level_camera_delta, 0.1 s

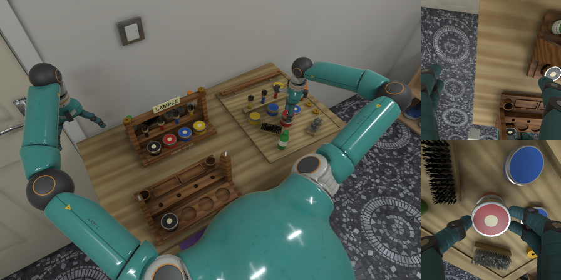R 320 852 804, 2 100 1, 25 -2 97, 47, tips 0 -33 146, 12 31 147, -12 31 147. L -428 700 571, 1 100 0, 82 0 58, 126, tips 0 75 145, 12 -74 147, -12 -74 147. Base. Camera 924, -1 79 61, 100 1 0

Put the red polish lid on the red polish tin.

R499514501501500499485t500514497i500489498m500489498 L500500500
